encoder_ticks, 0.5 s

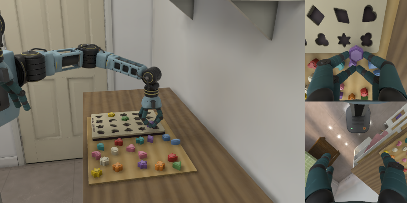R joints 120 28 -79 119 125 -97 6, 282 -37 1221, 0 0 -100, 0 100 0, 112, tips 19 -66 131, 19 66 131, -19 66 131, -19 -66 131. L joints 88 90 -99 86 -89 79 37, 396 562 972, 1 0 -100, 75 66 0, 27, tips 18 22 131, 19 -21 131, -19 -6 127, -19 7 128. Torso joints 768. Base. Camera 943 -433 1513, -45 82 -36, 88 48 2
3409,2365,1145,3405,3472,942,2118,112,19,-66,131,19,66,131,-19,66,131,-19,-66,131,3050,3076,923,3030,1032,2943,2470,27,18,22,131,19,-21,131,-19,-6,127,-19,7,128,768,0,0,2048

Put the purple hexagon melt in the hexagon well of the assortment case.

3411,2365,1147,3400,3474,939,2116,112,19,-66,131,19,66,131,-19,66,131,-19,-66,131,3029,3246,928,3017,1047,2935,2514,12,18,13,128,19,-9,126,-19,-4,126,-19,5,126,766,0,0,2048
